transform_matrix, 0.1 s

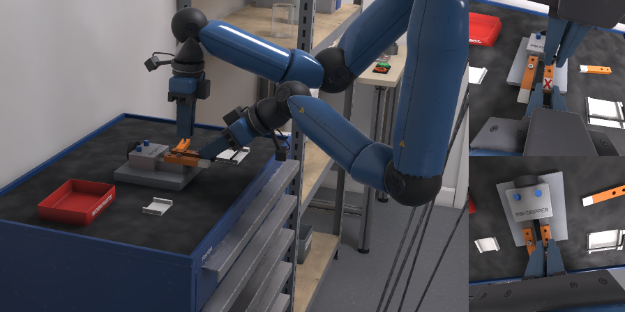R 577 30 102, 2 2 -100, 1 -100 -2, 9. L 524 32 64, 79 -1 -62, -1 -100 0, 17. Base. Camera 19 1482 639, 28 -89 -35, -95 -31 4
right matrix: 1.000 0.013 0.022 0.577 0.013 -1.000 0.017 0.030 0.022 -0.017 -1.000 0.102; gripper: 0.009
left matrix: 0.616 -0.008 0.788 0.524 -0.003 -1.000 -0.008 0.032 0.788 0.003 -0.616 0.064; gripper: 0.017
base: 0.000 0.000 0.000

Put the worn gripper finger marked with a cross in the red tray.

right matrix: 0.984 -0.172 0.042 0.586 -0.173 -0.985 0.019 0.009 0.038 -0.026 -0.999 0.114; gripper: 0.000
left matrix: 0.616 -0.008 0.787 0.524 -0.003 -1.000 -0.008 0.032 0.787 0.003 -0.616 0.069; gripper: 0.000
